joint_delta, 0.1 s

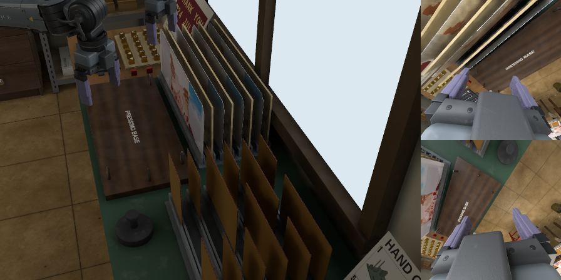R joints 18 -4 -11 84 -2 -103 13, 525 -141 329, 0 0 -100, 0 -100 0, 94. L joints 0 0 -1 101 3 -101 -1, 433 243 289, 0 0 -100, 0 -100 0, 94. Torso joints 756. Base. Camera 1304 -879 1021, -41 66 -64, 85 53 0

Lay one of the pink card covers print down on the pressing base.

R500500501501500500499500 L501501498499500500501500 B518437560
